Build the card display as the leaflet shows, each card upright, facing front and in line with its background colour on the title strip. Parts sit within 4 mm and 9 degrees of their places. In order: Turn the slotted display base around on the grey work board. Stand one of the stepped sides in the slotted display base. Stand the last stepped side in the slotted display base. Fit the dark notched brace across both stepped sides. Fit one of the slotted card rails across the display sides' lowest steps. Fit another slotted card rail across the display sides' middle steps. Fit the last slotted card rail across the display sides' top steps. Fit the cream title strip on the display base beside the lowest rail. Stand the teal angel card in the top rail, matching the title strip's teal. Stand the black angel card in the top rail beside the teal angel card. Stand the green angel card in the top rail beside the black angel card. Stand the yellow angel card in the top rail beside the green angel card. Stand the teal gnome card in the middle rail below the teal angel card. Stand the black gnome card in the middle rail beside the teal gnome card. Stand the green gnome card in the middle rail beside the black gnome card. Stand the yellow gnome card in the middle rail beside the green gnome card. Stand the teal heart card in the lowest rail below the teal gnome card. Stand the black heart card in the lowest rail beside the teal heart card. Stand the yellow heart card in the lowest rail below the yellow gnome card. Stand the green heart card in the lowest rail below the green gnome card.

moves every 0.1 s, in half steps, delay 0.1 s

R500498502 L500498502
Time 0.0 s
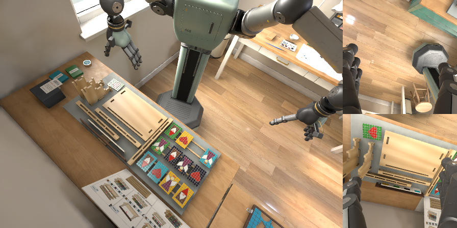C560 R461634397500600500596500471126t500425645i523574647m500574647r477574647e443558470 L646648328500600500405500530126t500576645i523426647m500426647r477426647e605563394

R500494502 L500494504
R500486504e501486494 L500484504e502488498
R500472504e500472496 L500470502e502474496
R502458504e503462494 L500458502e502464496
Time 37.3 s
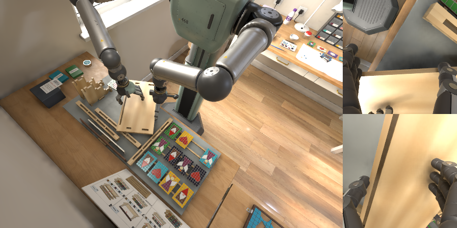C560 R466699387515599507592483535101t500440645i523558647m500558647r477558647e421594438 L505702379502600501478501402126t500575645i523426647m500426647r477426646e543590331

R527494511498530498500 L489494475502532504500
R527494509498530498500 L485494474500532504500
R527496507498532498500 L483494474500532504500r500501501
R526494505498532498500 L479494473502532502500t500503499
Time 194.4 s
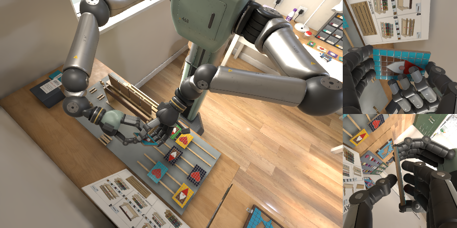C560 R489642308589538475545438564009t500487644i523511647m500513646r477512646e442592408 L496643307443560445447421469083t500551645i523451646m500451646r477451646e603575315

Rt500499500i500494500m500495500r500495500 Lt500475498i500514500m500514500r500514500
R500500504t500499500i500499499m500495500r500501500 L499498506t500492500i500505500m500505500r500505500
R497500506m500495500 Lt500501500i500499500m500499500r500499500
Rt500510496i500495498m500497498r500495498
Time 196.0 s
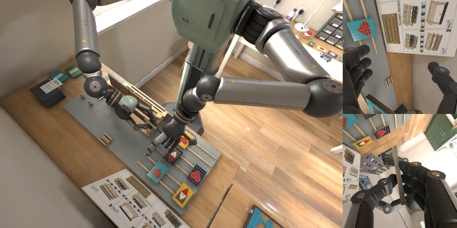C560 R497647326580550467555461574001t500489644i523506646m500508646r477509646e427589426 L507658301457578455439438450095t500557645i523444646m500444646r477445646e607578315

R522512587475498527500 L537584494529490477500e470520495
R512516590475496527500 L536584504529490477500e468524496
R502520591473496527500 L537586514529490477500e462528494
R492528590473498527500 L535586524529490477500
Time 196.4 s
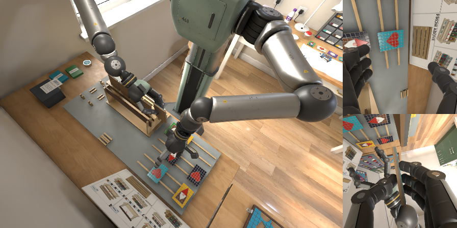C560 R502651344569558457559488580001t500489644i523506646m500508646r477509646e419585441 L516677299475592471435462434095t500557645i523444646m500444646r477444646e603583314

R486536589475498525500 L535582532529488479500
R478546586477498524500t500525486i500484492 L534578540527490479500
R475558580479498522500 L531576544526492481500
R477566562482498518500 L522558537520492486500
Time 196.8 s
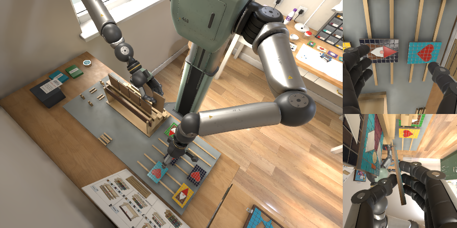C560 R498659363558561446558516580001t500489644i523506646m500508646r477509647e415588459 L524696306492599491436488424095t500557645i523444646m500444646r477444646e595591314

R482566538488498513500e500532532 L515534526511496489500
R490554519493498507500e501520508 L509516513507498495500
R497536506e502518498
R502520500
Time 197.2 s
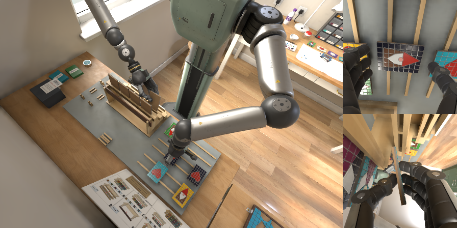C560 R494673372552561441555530578001t500489644i523506646m500508646r477509647e415595468 L527705312501600502439502421095t500557645i523444646m500444646r477444646e591596314

R502504500
hold
hold
hold
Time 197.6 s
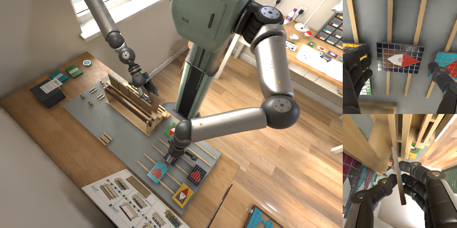C560 R494675372552561441554530578001t500489644i523506646m500508646r477509647e415596468 L527705312500600502439502421095t500557645i523444646m500444646r477444646e591596314

hold
R502498500 L502498500
hold
R502498500
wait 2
R504502504504504498500 L502506502498502500500
R506506505507506495500 L502514502
